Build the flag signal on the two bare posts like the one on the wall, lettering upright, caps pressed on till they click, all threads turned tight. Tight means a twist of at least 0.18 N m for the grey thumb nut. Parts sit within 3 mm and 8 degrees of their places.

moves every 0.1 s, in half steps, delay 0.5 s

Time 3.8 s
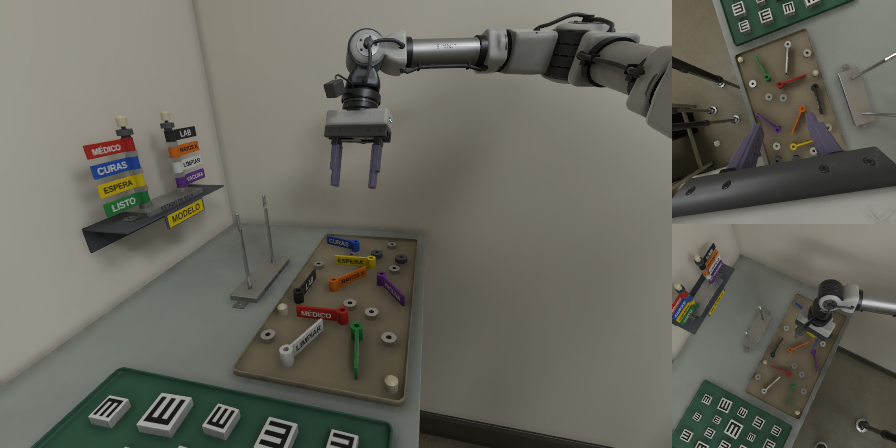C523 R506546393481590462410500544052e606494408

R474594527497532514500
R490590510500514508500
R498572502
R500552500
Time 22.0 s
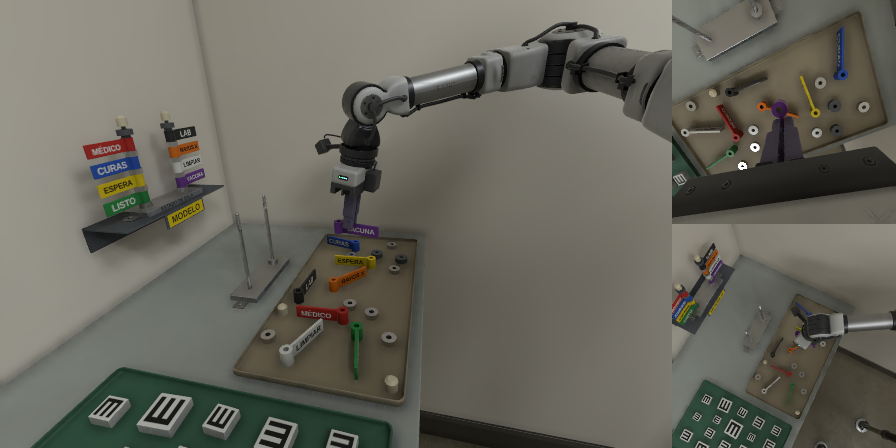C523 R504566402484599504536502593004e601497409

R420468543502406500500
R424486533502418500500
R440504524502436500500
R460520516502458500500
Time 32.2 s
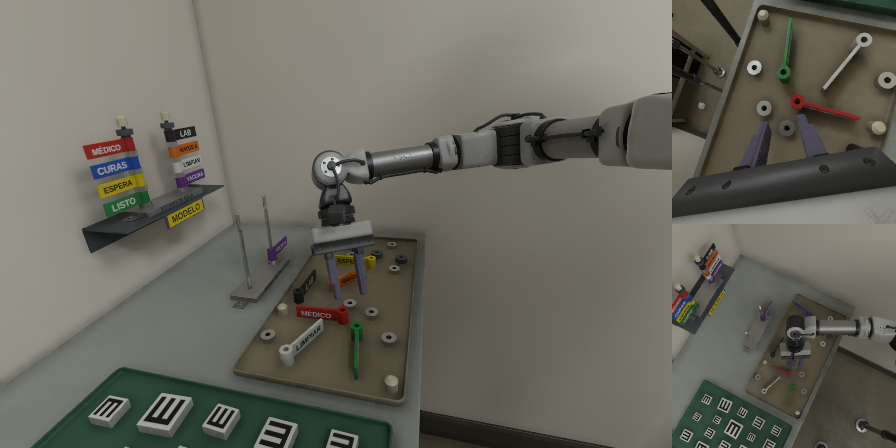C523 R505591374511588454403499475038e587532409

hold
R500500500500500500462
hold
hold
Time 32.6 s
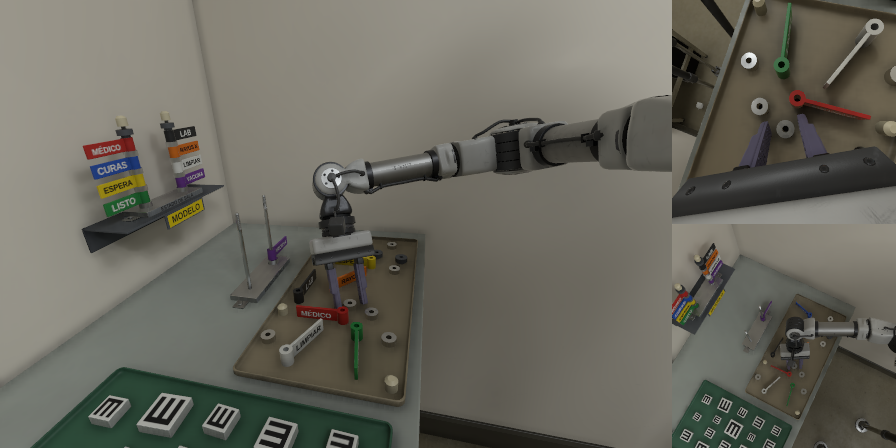C523 R505596374511588453403499476038e587535408

hold
hold
hold
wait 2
R500482500
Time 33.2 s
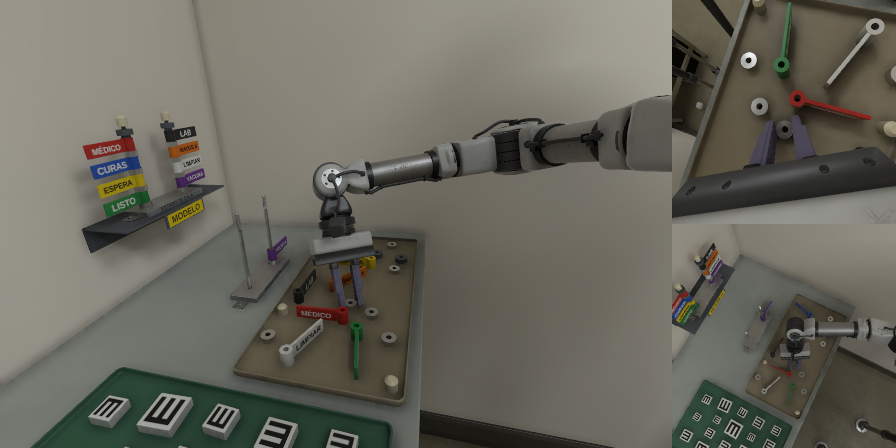C523 R505596374511588453403499476022e587535408

R497460504500502500500
R487432514500508500500
R474412525500516500500
R452412545500530500500
R434420564500544500500
R423426574500550500500
R421426576500552500500
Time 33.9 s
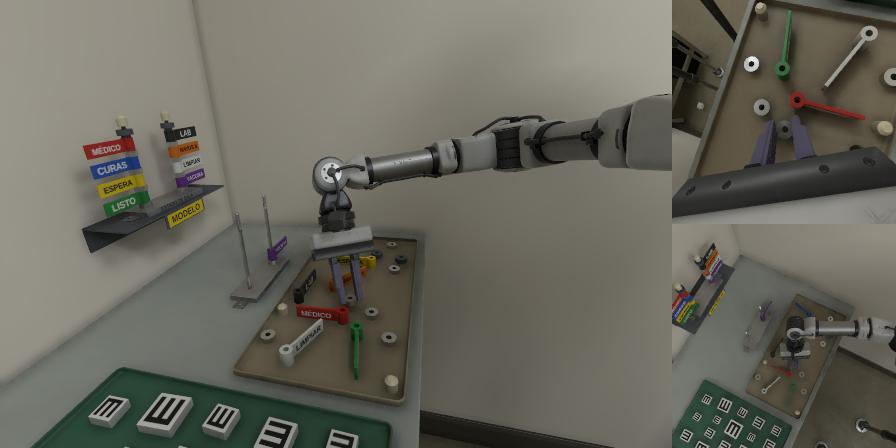C523 R504592375511588454403499476021e587533409

R421428577500554500500
R420430579502554500500
R420430579502554500500
R421432577502552502500
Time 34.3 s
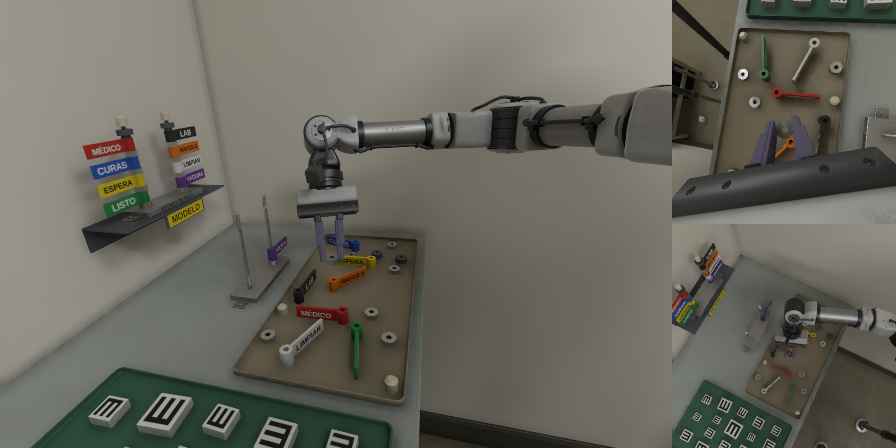C523 R495574384501588452400500497021e583524410

R423446574502550502500
R431466567502546500500
R456500544502530500500
R482530517502514500500
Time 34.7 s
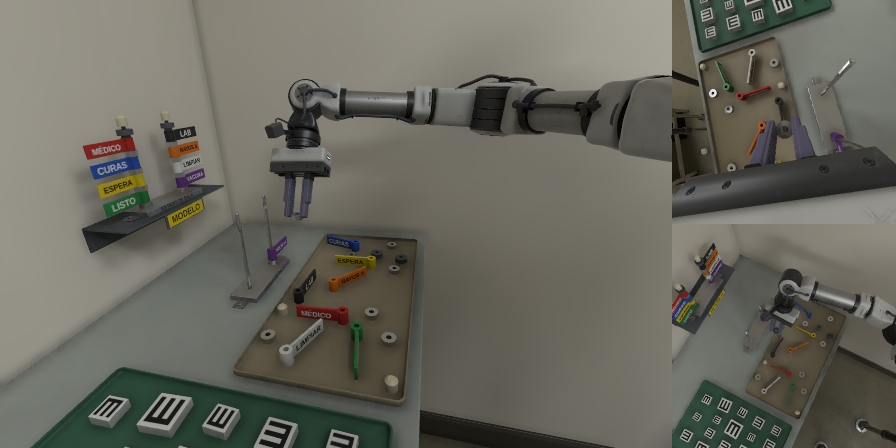C523 R478558401483588455407501536021e574515409

R497534505
R500522502
hold
hold
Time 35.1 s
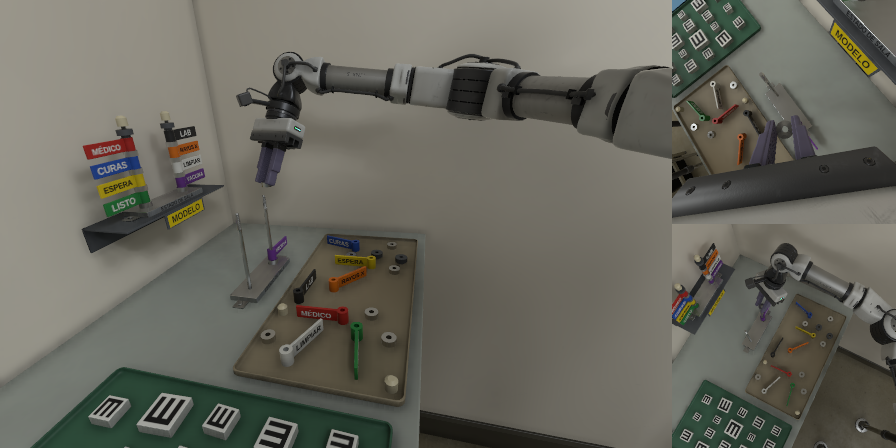C523 R461546417468588464426501567021e562507405

hold
hold
hold
R502500498
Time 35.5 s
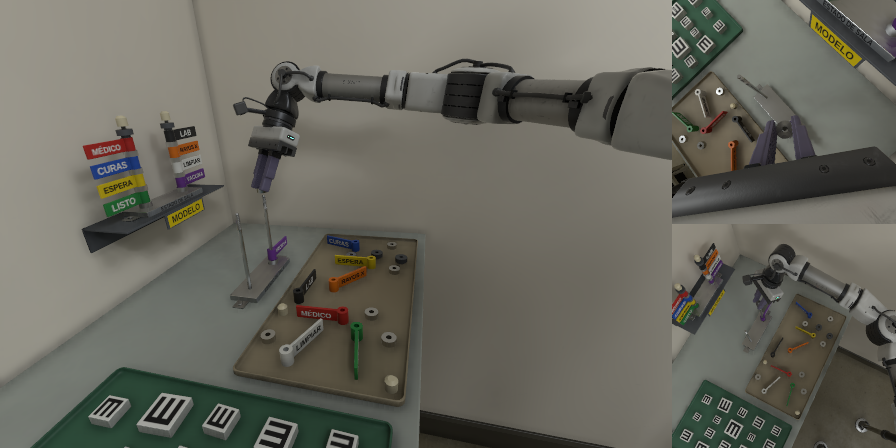C523 R459551419466588466430500572021e561510404

R502502498
R502502498
R500504498
R500504498
R500508500
R500510500
R500512500
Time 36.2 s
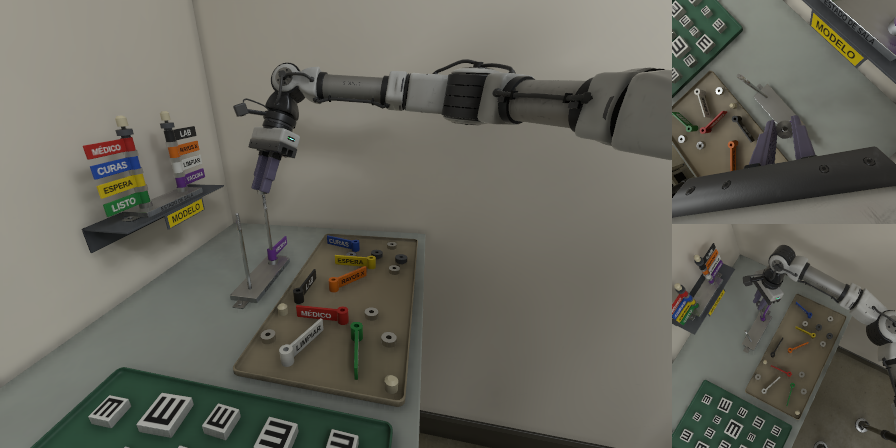C523 R459551419466588466430500571021e562510404

R500510500
R500510500
R500510500
R500512500
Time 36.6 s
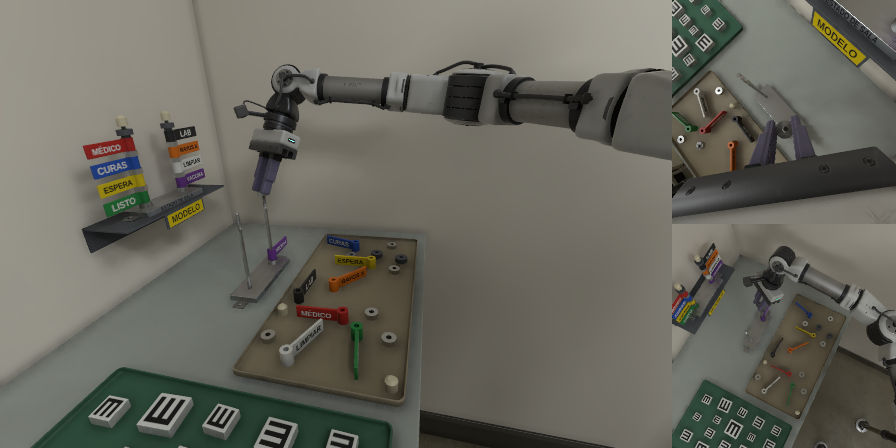C523 R459553419466588466430500571021e562511405

R500512500
R500510500
R500510500
R500510500
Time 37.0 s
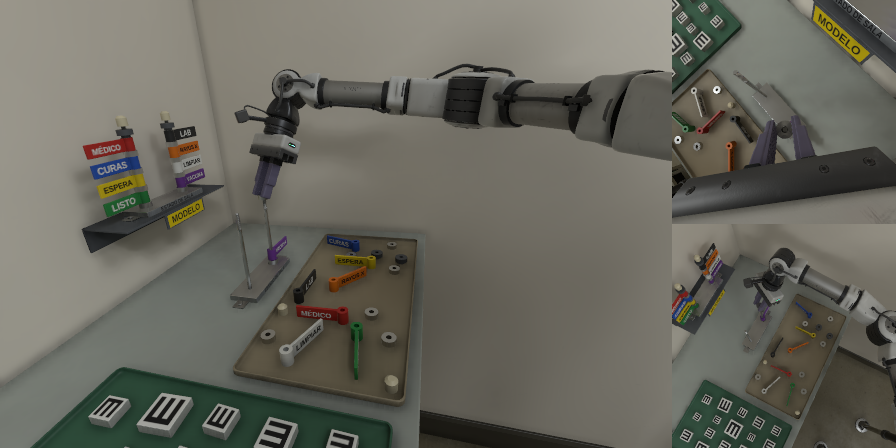C523 R459555418466588466430500571021e562511405

R500510500
R500510500
R500512500
R500512500
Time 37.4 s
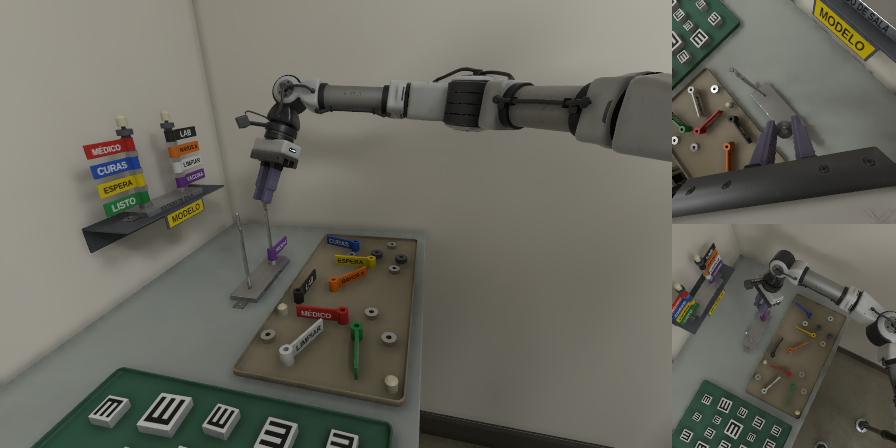C523 R459557418466588466430500571021e562513405

R502510498
R505506497
R502502498
R500500500
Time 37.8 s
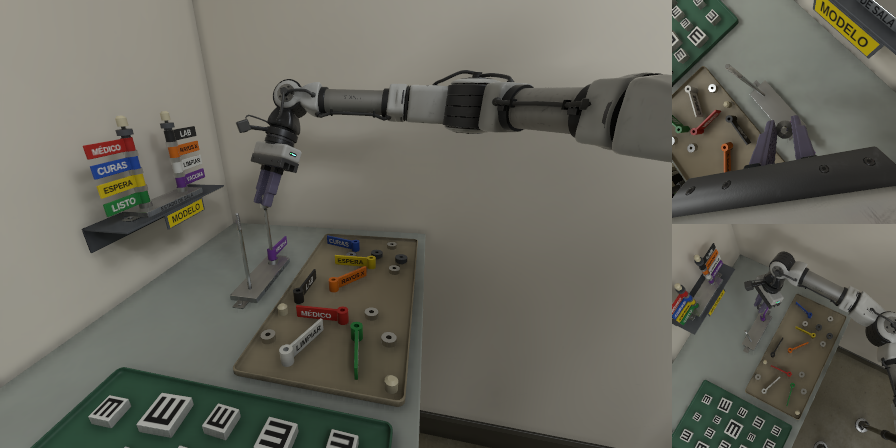C523 R459559418466588466430500571021e562514405

hold
hold
hold
hold
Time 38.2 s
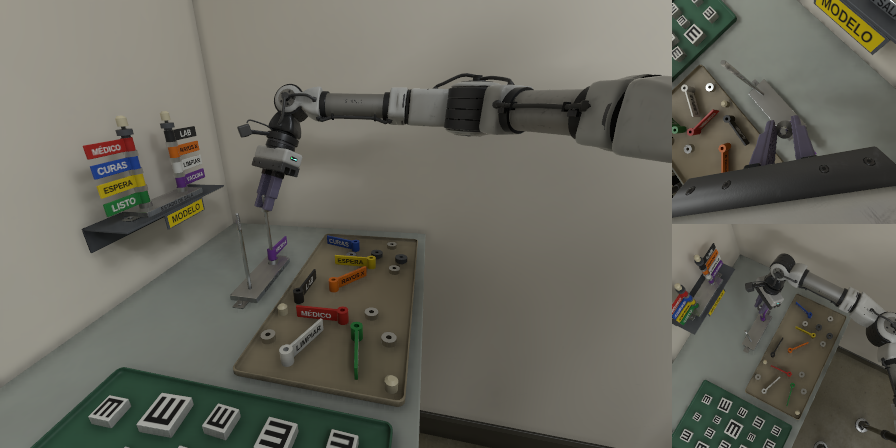C523 R459561418465588467430500572021e563515405

hold
R498502500
R494504499
R500504498
R506502499
R502502502
R495502503
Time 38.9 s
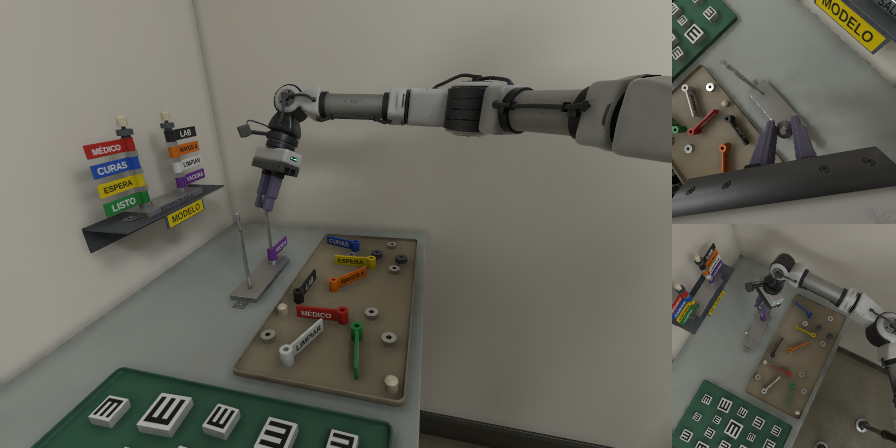C523 R459561418466588466430500571021e562515405

R496502499
R500502498
R502502498
hold
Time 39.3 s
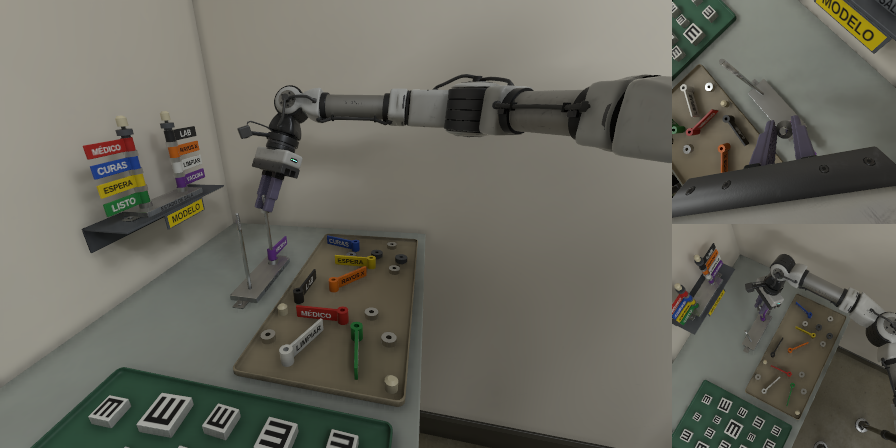C523 R459562418465588467430500572021e563515405

hold
R500518500
R502536502
R502554502
